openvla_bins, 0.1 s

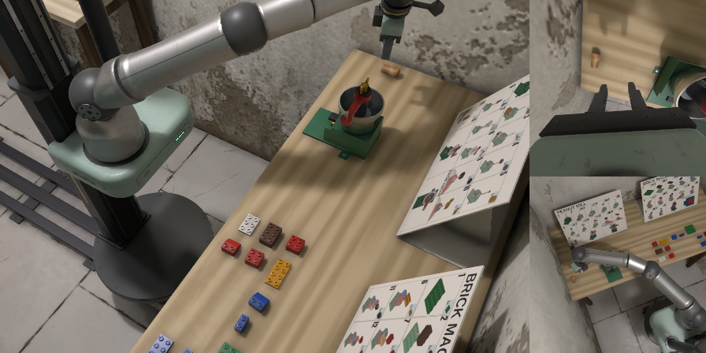R 299 -316 1221, 5 49 87, -22 86 -47, 37. Camera 1765, -3 -58 -82

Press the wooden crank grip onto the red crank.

134 124 145 131 136 139 86
